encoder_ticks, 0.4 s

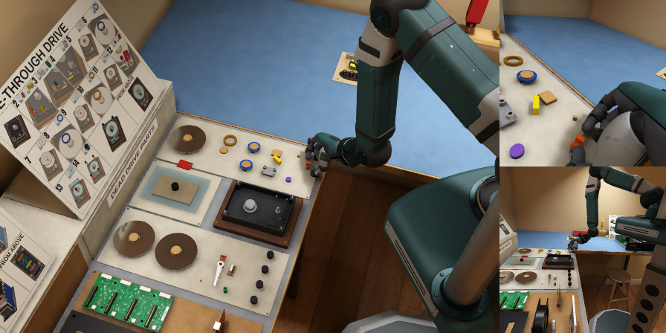R joints -20 63 127 -54 41, 470 188 7, 9 45 -89, 98 -19 0, 12, tips 17 28 107, 17 66 108, 7 44 74. Torso joints 740. Base. Camera -340 606 1145, 59 -19 -79, -31 -95 0
1816,2764,3490,1429,2514,12,17,28,107,17,66,108,7,44,74,740,0,0,2048

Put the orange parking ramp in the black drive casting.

1816,2766,3488,1427,2514,5,18,33,107,18,61,108,7,44,74,740,0,0,2048
